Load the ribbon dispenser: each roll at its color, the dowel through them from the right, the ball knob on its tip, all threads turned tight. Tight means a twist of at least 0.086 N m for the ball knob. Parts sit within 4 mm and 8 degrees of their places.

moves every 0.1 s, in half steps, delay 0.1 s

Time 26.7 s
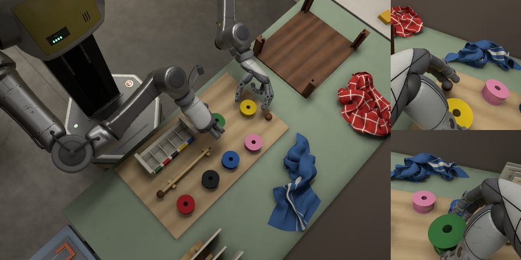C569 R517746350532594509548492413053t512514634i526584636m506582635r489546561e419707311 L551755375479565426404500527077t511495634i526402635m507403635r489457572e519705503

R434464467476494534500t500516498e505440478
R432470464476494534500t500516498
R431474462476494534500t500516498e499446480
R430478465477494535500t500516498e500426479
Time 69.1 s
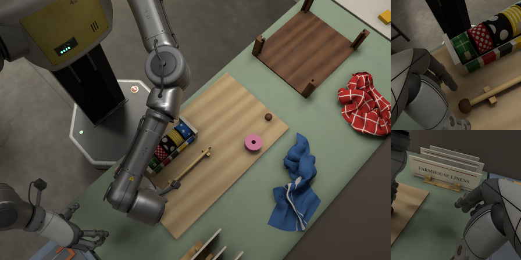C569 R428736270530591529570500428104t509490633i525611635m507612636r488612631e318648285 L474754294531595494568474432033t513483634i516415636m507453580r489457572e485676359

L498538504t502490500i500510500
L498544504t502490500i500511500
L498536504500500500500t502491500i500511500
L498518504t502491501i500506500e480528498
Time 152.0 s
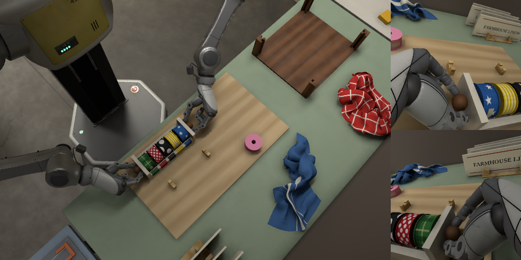C569 R454758312558564550570492429013t515530634i516569634m507548568r489546560e319727302 L498759355440564452431488571015t515472634i516426635m507455577r489457570e538697476

Ri500498500 Lr500500501
R498498501500502500500t500506499m499499512r500497511 L498498501499502498500t501496500i500504500m500498502
R498498501503504503500t501513497i502492498m500499509r500498508 L500498500497504497500t501494500i500505500
R500498500509502508500t502519494i503485495m500500503r500500503 L499498498492502494500t501494500i500505500m500499501
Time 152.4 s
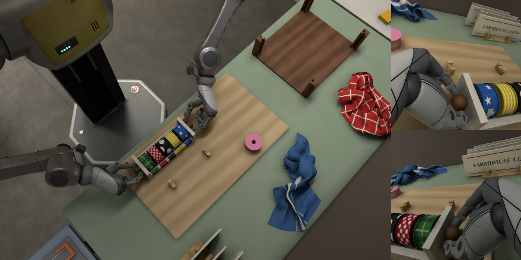C569 R454758312559564550569492428011t515531634i516569634m507547574r489544565e319728303 L498759355440564452431488572013t515470635i516428636m507454580r489457571e538696475

R502498499516500515500t501518495i502484495m500500497r500500497 L496498501485500486500t500498499i500503499
R503500497521500521500t501518495i502483495r500500497e529442441 L495500504482500482500t501490497i502510497m500500498r500500498
R502500499524500525500t501518495m500500497r500501497 L495500504479500481500t502482494i503518494m500500496r500500497
R500500497525500526500t502521493i503482494m500500497r500501497 L497500505479500481500t502478492i504522492r500500497
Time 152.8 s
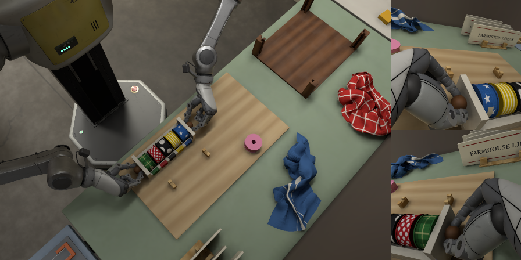C569 R455758312552564557569509428009t516532634i517568634m507547573r489544565e322722296 L498758354446565446431503573010t516467634i517430635m507453579r489457570e535703479

R500500497526500525500t502521493i502483494m500500497r500501497 L495500504479500481500t502478493m500500497r500500497e464558531
R500500497526500525500t502521493m500501497r500501498 L497500503479500481500t502479493i503522492m500500497r500500497
R503500497525500526500t502521493r500501498 L495500504479500481500t502480493m500500497r500500497
R502500496524500525500t502522493 L495500504479500481500t502480493m500500497r500500497
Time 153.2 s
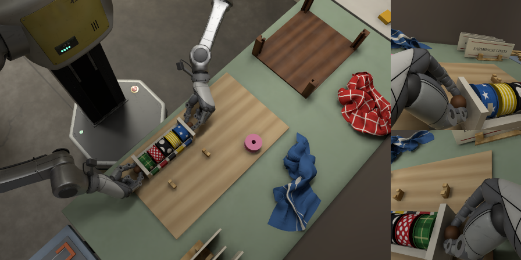C569 R455759312541560569565535432010t515532634i517567634m507548569r489546561e328710286 L498758355454563437433523571008t516466634i517430635m507453575r489457566e527715486

R500500497524500525500t502522493i503484495m500501499 L497502503479500481500t502480493m500500497r500499497
R500500497525498526500t502522493 L497502503479500481500t501481494m500500497r500499497
R502500496525498526500t502522493 L496504501479500481500t501481493m500500497r500499497
R502500499520500520500t502522493 L498506501483500486500t501481493m500500497r500499498
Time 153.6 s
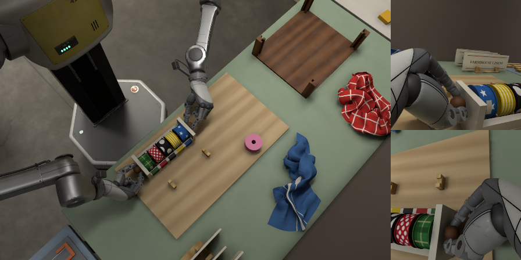C569 R455759312531552579557557440010t515531634i518567634m507549568r489546560e336700279 L497758355463559428438542566007t516465633i516431635m507453571r489456563e514729492

R500500500509500511500t502522493 L500506503491500492500t501481493m500499497
R498500501t502522493 Lt501482494r500498499
Rt502521493 Lt501483495i504523492
Rt502521493 L502502499t501483495
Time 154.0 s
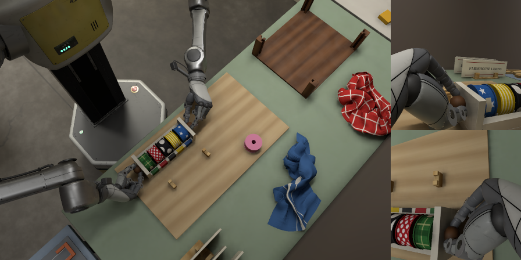C569 R455759311528549583553564444009t516532634i518567634m507549568r489546560e340697277 L497758355465556425440549564007t516464633i516430635m507452568r489454561e500741495

Rt502521493 Lt500483495
Rt503521493 Lt500482494
Rt501511497i500492498 Lt500491498i502512497
Rt500500501i500499500 Lt500500499i500501500
Rt500499500i500501500 Lt500501500i500499500
L500502500
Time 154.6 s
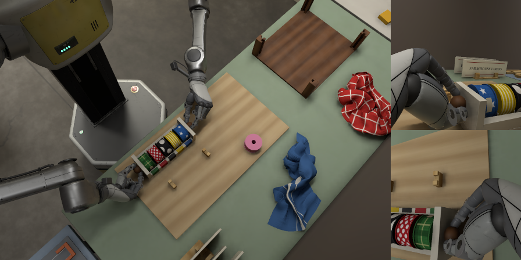C569 R455759311527549583553564444012t515530635i518567634m507549568r489546560e340697277 L497758355466556425440549564009t516466633i516429636m507452568r489453560e500741495

R498498501t500500499i500501500 L500498503t500499500i500499500
R496494498i500501500 L501494504t500500499
R494484490t499496499i500505500m500500501r500500501 L505484512501500502500t499504500i500496500m500500501
R489470481t498491500i499512501m500499505r500498505 L511472522503500503500t498511500i500492499m500501506r500502505
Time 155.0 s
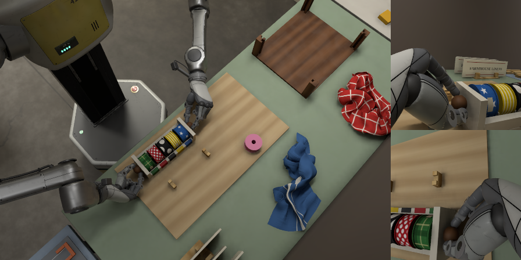C569 R454758311527549583553564444013t515529634i518569634m507549568r489546560e340697277 L498758356465556425440548564012t516467633i516427636m507452568r489453560e500741495

R486450478t498488500i499515501m500499506r500499506 L515452532505500506500t498514501i500489500m500502508r500503507e568418524
R483424477t498488500i499514501m500500506r500499506 L521432543511500509500t498514501i500489500m500502508r500503507
R480404480t498491500i499510500m500500506r500499506 L528416548515500514500t498511500i500491500m499500506r500501506e589350529
R477396480t499495500i499505500m500499506 L527410550517500517500i500495500m499499504e566348531
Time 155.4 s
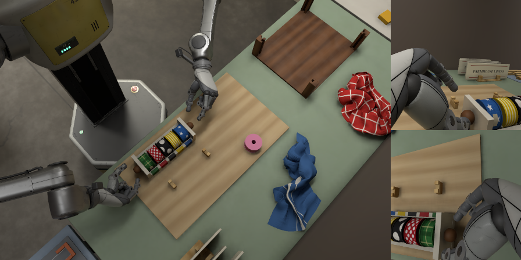C569 R452746306528549582552564444034t513516634i517586636m507548574r489545567e336688276 L502747363463559428438541566032t513482634i516415635m507454576r489457568e513723500

R479408484r500499503 L523414546516500515500e546356526
R485430489 L518430537513500512500t500501500m500500502r500500501e531376518
R492458494m500500501r500500501 L514454522509502508500r500500501e516418510
R496482495 L506480510
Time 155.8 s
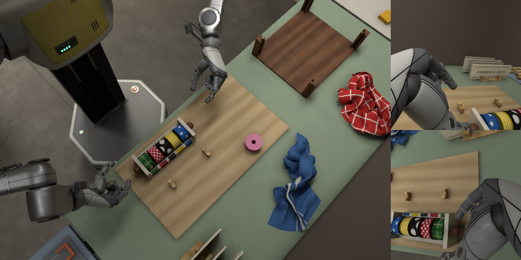C569 R448729303528550582553564444039t512513634i516589636m507547579r489543571e331675276 L507731372456562435434527570039t512487634i516411635m506453580r489457571e524693506

L501494504501500502500
L498498501
hold
hold
hold
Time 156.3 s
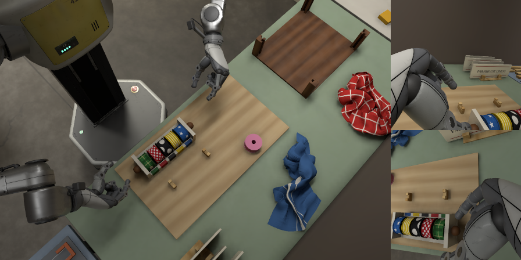C569 R448728302527549583553564444039t512513634i516589636m507547580r489544571e331673276 L507729373455562436434525571038t512487634i516411635m507453580r489457571e525688507

hold
hold
hold
L500500503
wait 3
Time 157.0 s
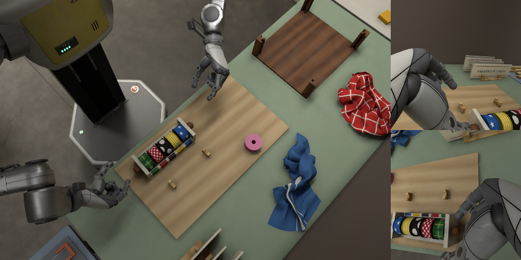C569 R448728302527549583553564444039t512513634i516589636m507547580r489544571e331673276 L508730373455562436434525571038t512487634i516411635m507453580r489457571e524688507

hold
hold
hold
hold
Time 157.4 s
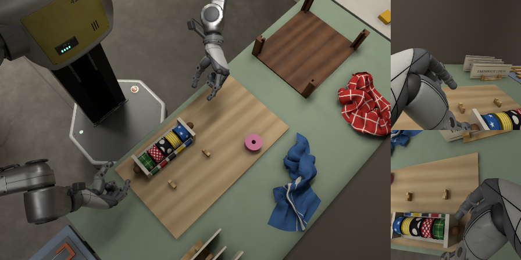C569 R448728302527549583553564444039t512513634i516589636m507547580r489544571e331673276 L508730373455562436434525571038t512487634i516411635m507453580r489457571e524688507

hold
hold
hold
hold
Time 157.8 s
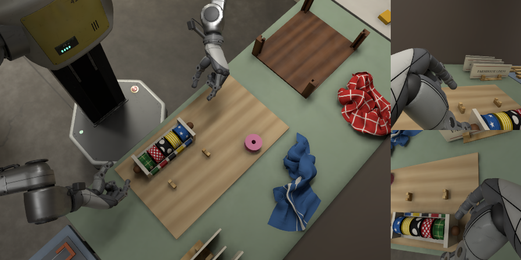C569 R448728302527549583553564444039t512513634i516589636m507547580r489544571e331673276 L508730373455562436434525571038t512487634i516411635m507453580r489457571e524688507

done
